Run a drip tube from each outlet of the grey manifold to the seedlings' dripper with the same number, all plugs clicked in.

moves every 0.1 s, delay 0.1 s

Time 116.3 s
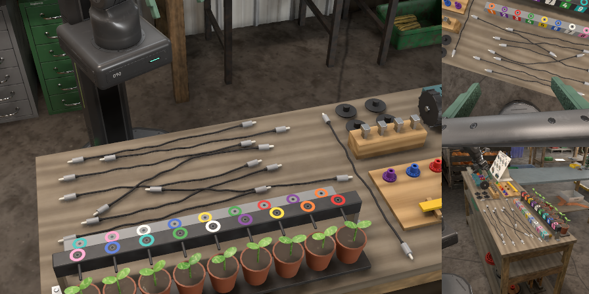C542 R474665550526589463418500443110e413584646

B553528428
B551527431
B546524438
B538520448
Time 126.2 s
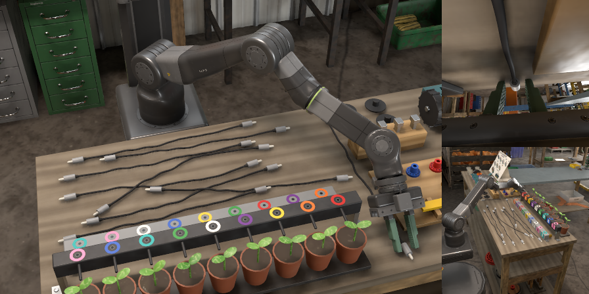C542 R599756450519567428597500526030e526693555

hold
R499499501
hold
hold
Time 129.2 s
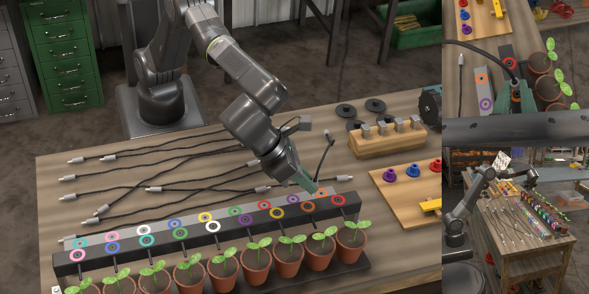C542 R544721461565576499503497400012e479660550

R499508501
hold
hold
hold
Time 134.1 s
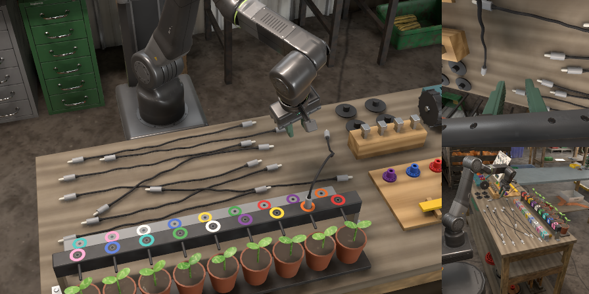C542 R548733528512592537407524471030e490650577

R543516540518521514500
R538520533516519512500
R530524524513516511500
R517523513509510507500
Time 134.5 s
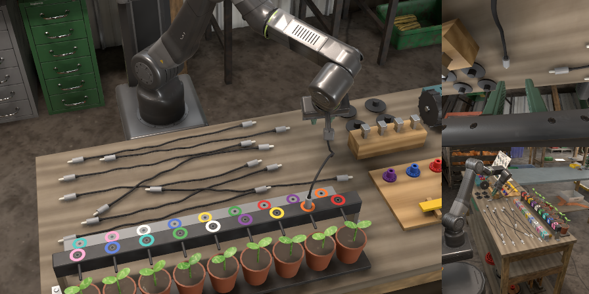C542 R565742544507583555400506503030e503658573

R506518505505505503500
R499509501502503501500
hold
R499499500500500499500
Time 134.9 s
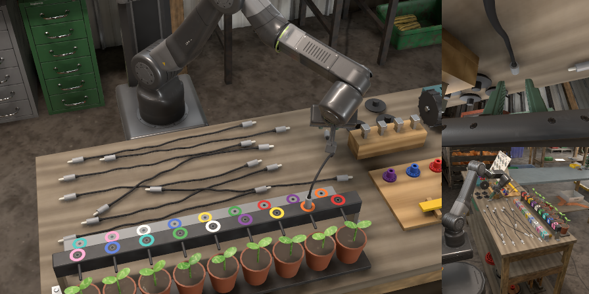C542 R568748546507579560401500511030e506660571

hold
R499500500
R499504501
R499509501
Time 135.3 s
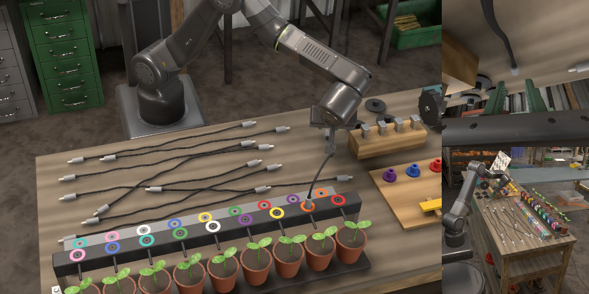C542 R568748546507579561401500511030e506660571

R499513501499500500500
R499514501
R499511501
R499507500
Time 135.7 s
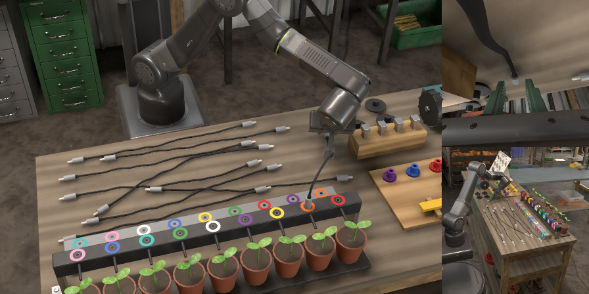C542 R568754546507580560401500511030e507662570

hold
hold
R499499501500500500470
hold
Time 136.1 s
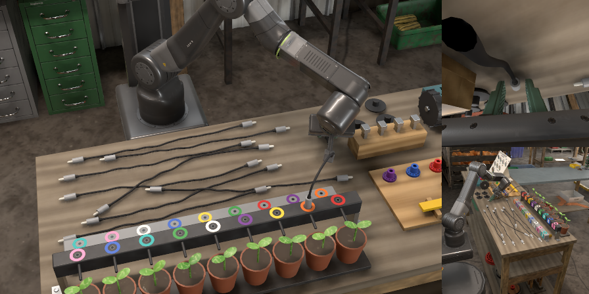C542 R568756546507580560401500511030e508663570

hold
hold
hold
hold
hold
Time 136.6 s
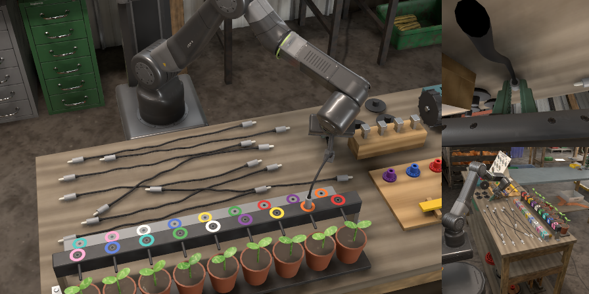C542 R568756546507580560401500511013e508663570

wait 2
R499488500498500501500
R498476498494501502500
R495468486486504504500
R492468471479506507500
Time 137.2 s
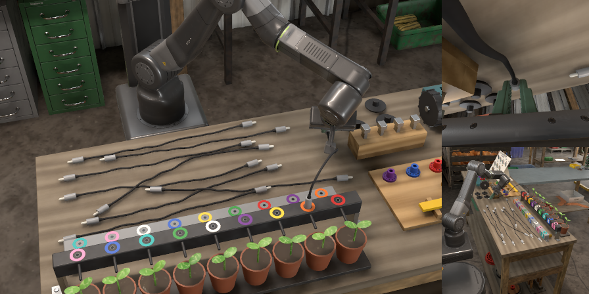C542 R567748543506586551401498514013e504658574

R490475458474507509500
R489484451472507510500
R488489448470508510500
R488490448470508510500
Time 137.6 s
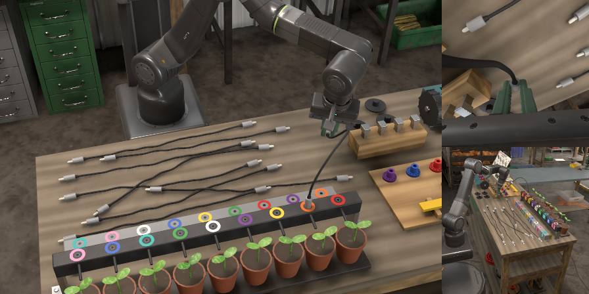C542 R564740526498598519403493524013e502655577

R488490449470508510500
R488491449469508511500
R488491449469508511500
R488492449470508510500
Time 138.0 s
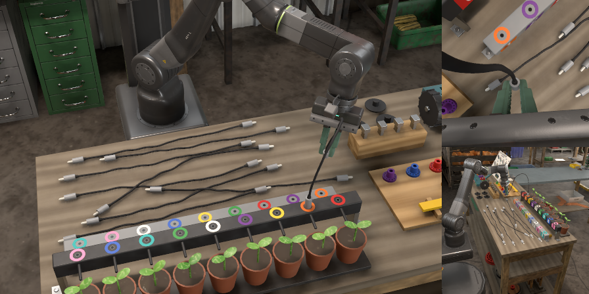C542 R559735501481594471409494541013e504657578

R489499455472507510500
R491508464475506509500
R495514479483504506500
R498514493492502503500
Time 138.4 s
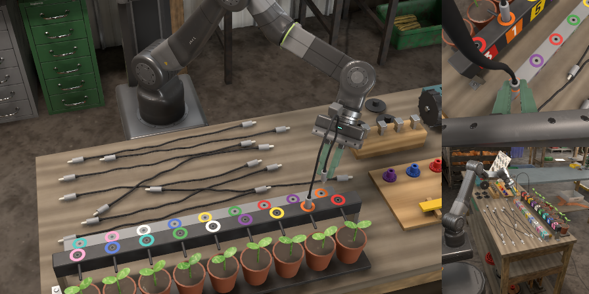C542 R556738486467576444413499550013e510662574

R499508499497500501500
hold
hold
R499499501
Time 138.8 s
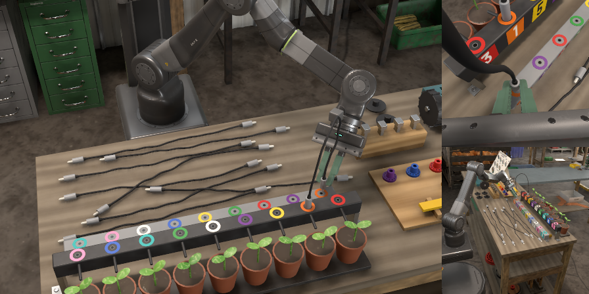C542 R556740485466574442413500550013e511663574

R499500501
R498502501
R497504501501500501500
R497504501
R499505500
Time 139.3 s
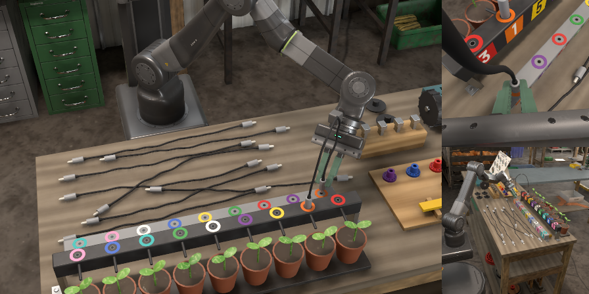C542 R556742485466575443413499550013e511663574

R499507500
R499509501
R499513501
R499517501502500499500
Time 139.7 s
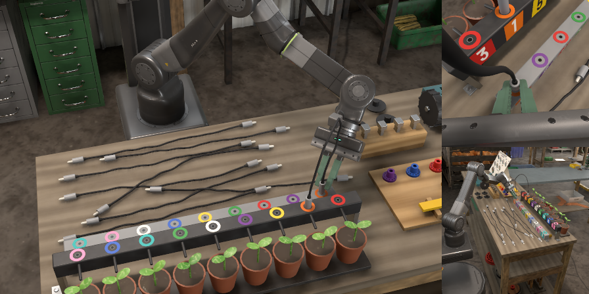C542 R556744485466574442413499550013e512664573

R499519501
R498522501504500499500
R498519501
R498517501
